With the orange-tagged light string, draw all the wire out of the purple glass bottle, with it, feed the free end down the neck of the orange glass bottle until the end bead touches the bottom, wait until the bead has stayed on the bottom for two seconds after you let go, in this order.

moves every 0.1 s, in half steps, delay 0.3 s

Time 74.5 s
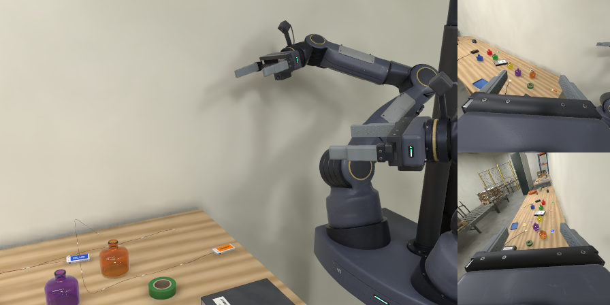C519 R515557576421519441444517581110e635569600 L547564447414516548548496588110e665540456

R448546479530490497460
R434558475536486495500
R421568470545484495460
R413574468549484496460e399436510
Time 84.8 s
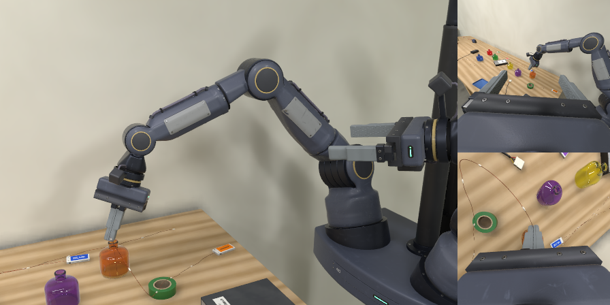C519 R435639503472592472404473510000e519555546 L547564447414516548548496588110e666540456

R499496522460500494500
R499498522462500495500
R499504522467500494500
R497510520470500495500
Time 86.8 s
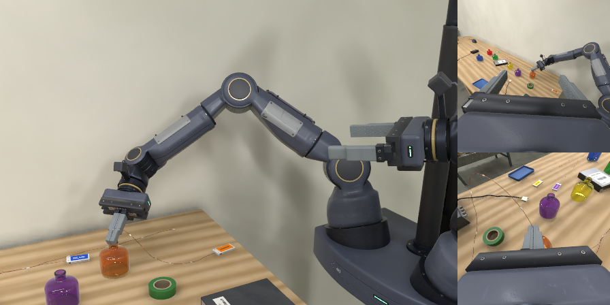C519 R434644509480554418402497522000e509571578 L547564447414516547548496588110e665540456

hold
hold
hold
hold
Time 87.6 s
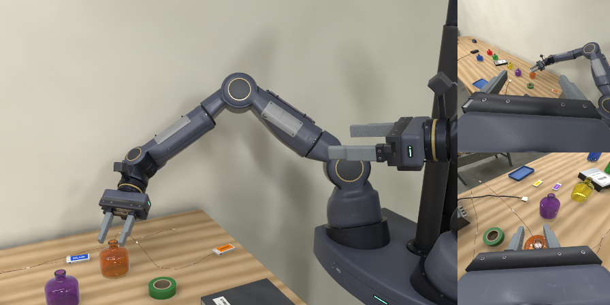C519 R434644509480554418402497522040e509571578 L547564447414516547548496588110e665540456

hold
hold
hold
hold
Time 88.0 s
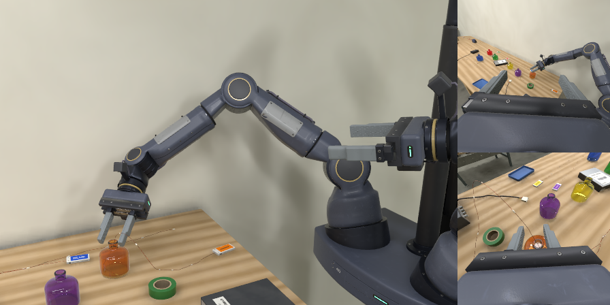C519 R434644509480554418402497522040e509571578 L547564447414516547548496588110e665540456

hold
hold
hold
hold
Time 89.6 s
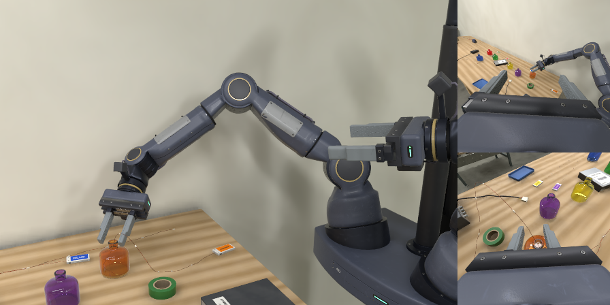C519 R434644509480554418402497522040e509571578 L547564447414516547548496588110e665540456

R510480533513500497500
R520470544520500495500
R529468549524498494500
R537464549529498493500
R544464546531500493500
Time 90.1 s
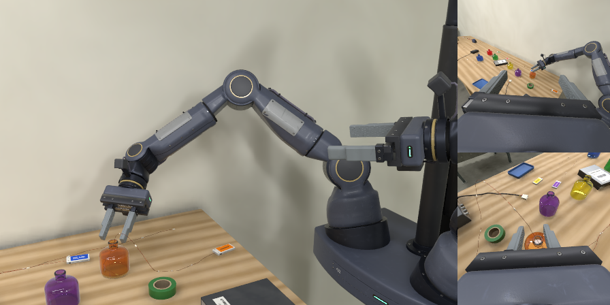C519 R435643512480558421402497522040e511568577 L547564447414516548548496588110e665540456

R541468535526500494500
R531476526520500495500
R517488515513500497500
hold
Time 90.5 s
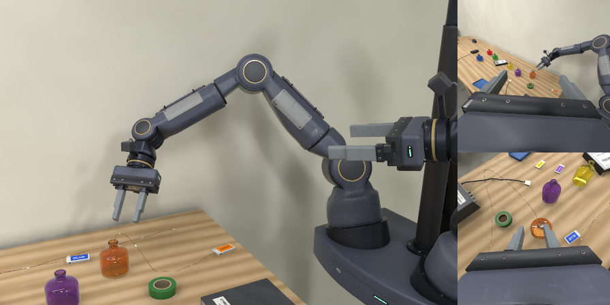C519 R442636522484573434402497521040e519556575 L547564447414516548548496588110e665540456

hold
hold
hold
hold
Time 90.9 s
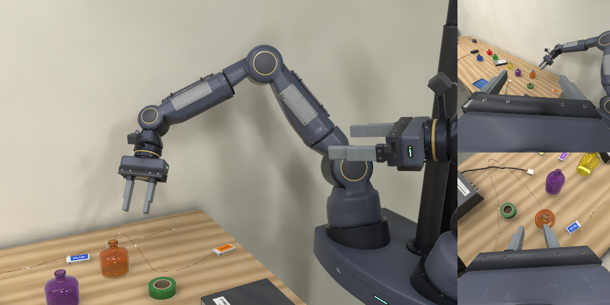C519 R446633526485580441402497521040e524552573 L547564447414516548548496588110e665540456

hold
hold
hold
hold
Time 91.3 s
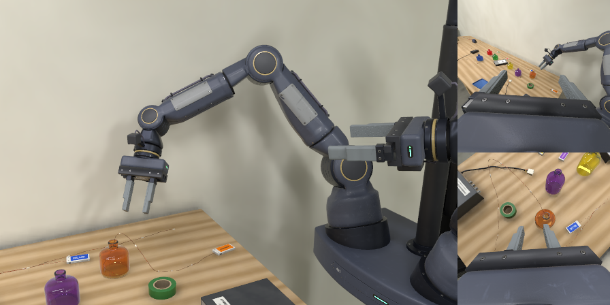C519 R446633526486580441402497520040e524552574 L547564447414516548548496588110e665540456

hold
hold
hold
hold
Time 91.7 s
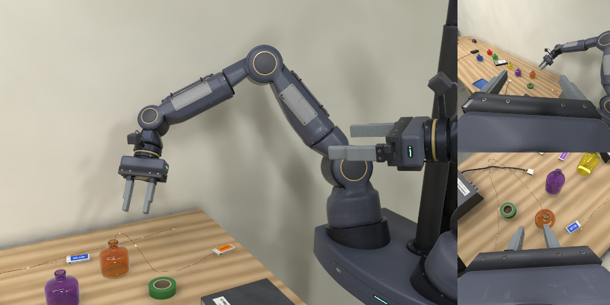C519 R446633526486580441402497520040e524552574 L547564447414516548548496588110e665540456

hold
hold
hold
hold
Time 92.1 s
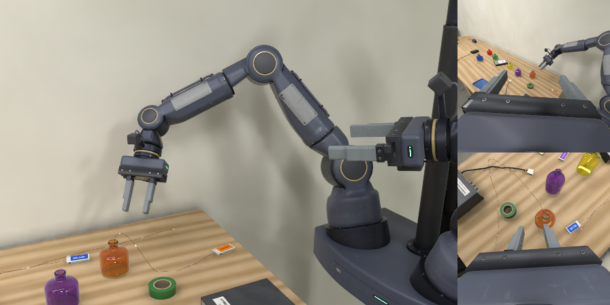C519 R446633526486580441402497520040e524552573 L547564447414516547548496588110e665540456

hold
hold
hold
hold
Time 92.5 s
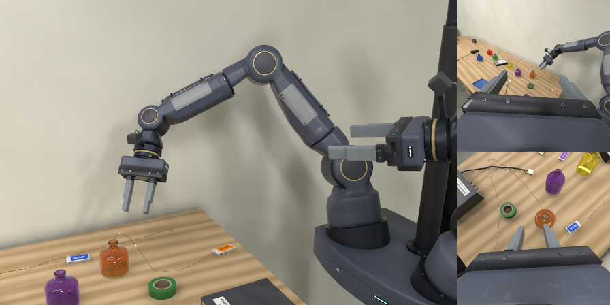C519 R446633526486580441402497520040e524552573 L547564447414516547548496588110e665540456

hold
hold
R519500490
R538502481
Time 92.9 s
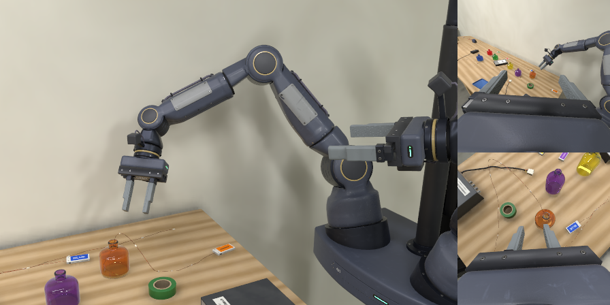C519 R446633526486580441402497520040e524552574 L547564447414516547548496588110e665540456

R557506469
R569508462
R572510458
R572508458
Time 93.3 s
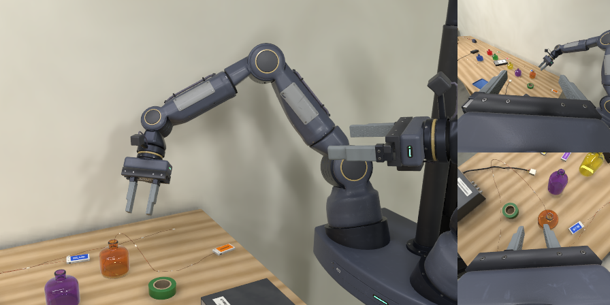C519 R449633524486580441402497521040e526550574 L547564447414516548548496588110e665540456

R560508468
R545504476
R526502488
hold
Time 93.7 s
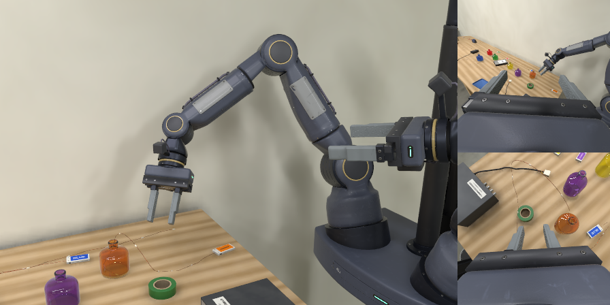C519 R464635515485580441402497521040e533545574 L547564447414516548548496588110e665540456

hold
hold
hold
hold
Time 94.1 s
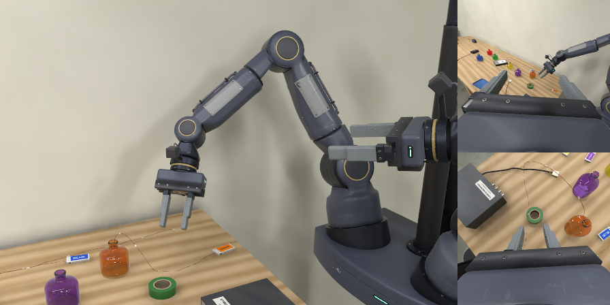C519 R470636512485580441402497521040e536543574 L547564447414516548548496588110e665540456

hold
R501498502
hold
hold
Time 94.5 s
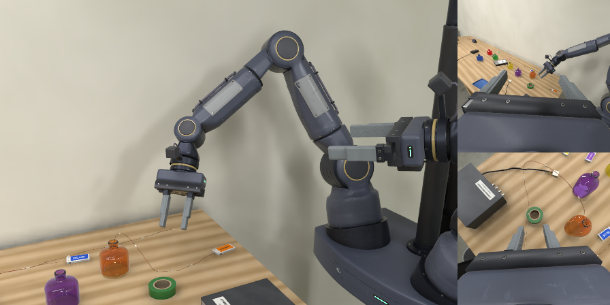C519 R469636512486580441402497520040e535543574 L547564447414516548548496588110e665540456

hold
hold
hold
hold
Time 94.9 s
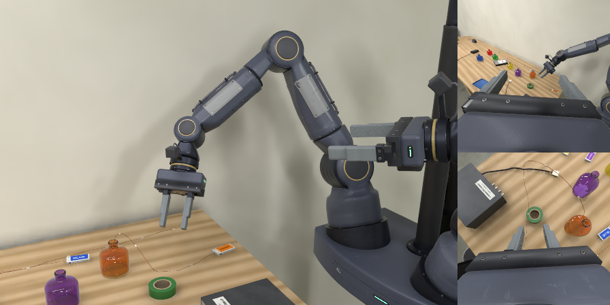C519 R469636512486580441402497520040e535543574 L547564447414516548548496588110e665540456

hold
hold
hold
hold
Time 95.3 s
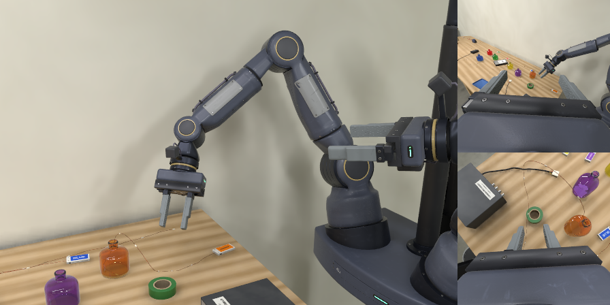C519 R469636512486580441402497520040e535543574 L547564447414516548548496588110e665540456

hold
hold
hold
hold
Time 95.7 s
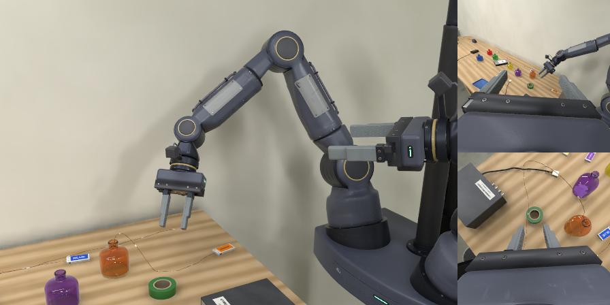C519 R469636512486580441402497520040e535543574 L547564447414516548548496588110e665540456

hold
hold
hold
hold
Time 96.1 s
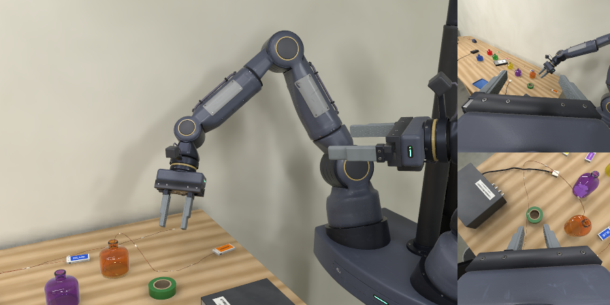C519 R469636512486580441402497520040e535543574 L547564447414516548548496588110e665540456

done
